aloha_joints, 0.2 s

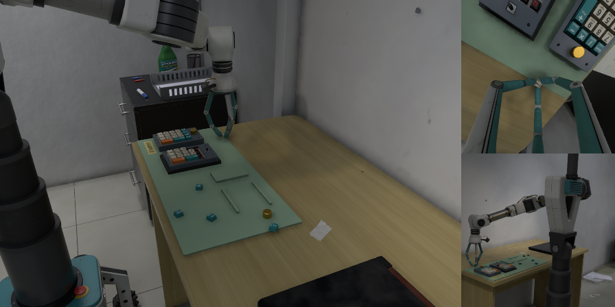R joints 74 6 -101 72 77 -73 -21, 605 72 20, 0 0 -100, -2 100 0, 14, tips 0 -12 199, 12 6 200, -12 6 200. Torso joints 401. Base. Camera 222 -960 528, 32 82 -47, 93 -37 -2
[1.296, 0.106, -1.770, 1.265, 1.345, -1.269, -0.368, 0.08, 0.000, -0.012, 0.199, 0.012, 0.006, 0.200, -0.012, 0.006, 0.200, 0.401, 0.000, 0.000, 0.000]

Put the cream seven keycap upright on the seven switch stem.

[1.296, 0.106, -1.770, 1.265, 1.345, -1.269, -0.368, 0.00, 0.000, -0.009, 0.198, 0.005, 0.003, 0.198, -0.006, 0.004, 0.198, 0.401, 0.000, 0.000, 0.000]
